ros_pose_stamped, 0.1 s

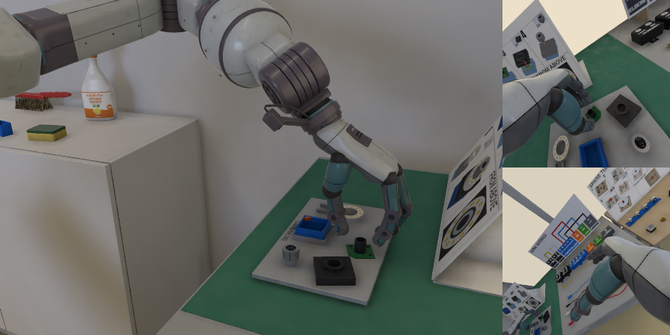R 701 -41 281, -9 93 -36, 93 -5 -36, 119, tips 21 -14 152, 30 130 154, 6 130 155. L 562 650 52, 0 0 -100, -88 -47 0, 37, tips 21 -29 153, 33 -87 155, 9 -87 155. Camera 942 123 406, -72 59 -37, 64 76 -4
right_pose: {position: {x: 0.7006, y: -0.0410, z: 0.2815}, orientation: {x: -0.664, y: -0.488, z: -0.290, w: 0.487}}
right_gripper: {position: 0.1190}
right_thumb: {thumb_x: 0.0213, thumb_y: -0.0135, thumb_z: 0.1519}
right_index: {index_x: 0.0300, index_y: 0.1296, index_z: 0.1536}
right_middle: {middle_x: 0.0057, middle_y: 0.1302, middle_z: 0.1545}
left_pose: {position: {x: 0.5618, y: 0.6500, z: 0.0518}, orientation: {x: 0.857, y: -0.516, z: 0.001, w: 0.001}}
left_gripper: {position: 0.0372}
left_thumb: {thumb_x: 0.0213, thumb_y: -0.0293, thumb_z: 0.1535}
left_index: {index_x: 0.0334, index_y: -0.0867, index_z: 0.1550}
left_middle: {middle_x: 0.0090, middle_y: -0.0871, middle_z: 0.1546}

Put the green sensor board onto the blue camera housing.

right_pose: {position: {x: 0.7007, y: -0.0409, z: 0.2814}, orientation: {x: -0.664, y: -0.488, z: -0.289, w: 0.487}}
left_pose: {position: {x: 0.5636, y: 0.6487, z: 0.0457}, orientation: {x: 0.864, y: -0.503, z: -0.003, w: 0.004}}
left_gripper: {position: 0.0370}
left_thumb: {thumb_x: 0.0215, thumb_y: -0.0295, thumb_z: 0.1535}
left_index: {index_x: 0.0335, index_y: -0.0874, index_z: 0.1547}
left_middle: {middle_x: 0.0092, middle_y: -0.0869, middle_z: 0.1542}
